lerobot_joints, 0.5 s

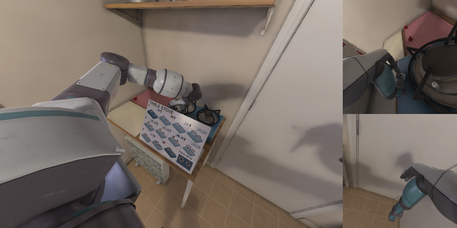R joints 87 64 -81 115 -126 68 -124, 672 -287 246, 0 0 -100, 100 0 0, 119, tips 21 -14 152, 30 130 154, 6 130 154. L joints 97 59 -112 96 75 -103 152, 578 494 98, -9 -4 -100, 44 -90 0, 15, tips 25 -32 134, 26 -82 136, 9 -55 81. Torso joints 561. Base. Head 45 42. Camera 98 59 688, 53 53 -67, 71 -71 0
{"right_j1.pos": 86.7, "right_j2.pos": 64.1, "right_j3.pos": -81.1, "right_j4.pos": 115.0, "right_j5.pos": -125.7, "right_j6.pos": 67.8, "right_j7.pos": -123.6, "right_grip.pos": 100, "right_thumb_x.pos": 21.3, "right_thumb_y.pos": -13.6, "right_thumb_z.pos": 151.9, "right_index_x.pos": 30.0, "right_index_y.pos": 129.6, "right_index_z.pos": 153.6, "right_middle_x.pos": 5.7, "right_middle_y.pos": 130.3, "right_middle_z.pos": 154.5, "left_j1.pos": 97.4, "left_j2.pos": 59.3, "left_j3.pos": -111.9, "left_j4.pos": 95.8, "left_j5.pos": 74.6, "left_j6.pos": -102.8, "left_j7.pos": 152.3, "left_grip.pos": 13, "left_thumb_x.pos": 24.5, "left_thumb_y.pos": -32.5, "left_thumb_z.pos": 133.6, "left_index_x.pos": 25.7, "left_index_y.pos": -81.5, "left_index_z.pos": 135.6, "left_middle_x.pos": 8.8, "left_middle_y.pos": -55.2, "left_middle_z.pos": 80.6, "t1.pos": 560.5, "forward.pos": 0.0, "left.pos": 0.0, "turn_left.pos": 0.0, "pan.pos": 45.0, "tilt.pos": 42.0}

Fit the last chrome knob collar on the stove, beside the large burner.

{"right_j1.pos": 86.7, "right_j2.pos": 64.1, "right_j3.pos": -81.1, "right_j4.pos": 114.9, "right_j5.pos": -125.7, "right_j6.pos": 67.8, "right_j7.pos": -123.6, "right_grip.pos": 100, "right_thumb_x.pos": 21.2, "right_thumb_y.pos": -13.5, "right_thumb_z.pos": 151.9, "right_index_x.pos": 30.0, "right_index_y.pos": 129.5, "right_index_z.pos": 153.6, "right_middle_x.pos": 5.7, "right_middle_y.pos": 130.2, "right_middle_z.pos": 154.5, "left_j1.pos": 96.4, "left_j2.pos": 58.7, "left_j3.pos": -111.8, "left_j4.pos": 94.4, "left_j5.pos": 74.5, "left_j6.pos": -101.9, "left_j7.pos": 151.8, "left_grip.pos": 9, "left_thumb_x.pos": 24.1, "left_thumb_y.pos": -34.3, "left_thumb_z.pos": 132.4, "left_index_x.pos": 25.8, "left_index_y.pos": -77.4, "left_index_z.pos": 134.1, "left_middle_x.pos": 8.7, "left_middle_y.pos": -54.6, "left_middle_z.pos": 81.3, "t1.pos": 560.5, "forward.pos": 0.0, "left.pos": 0.0, "turn_left.pos": 0.0, "pan.pos": 45.0, "tilt.pos": 42.0}
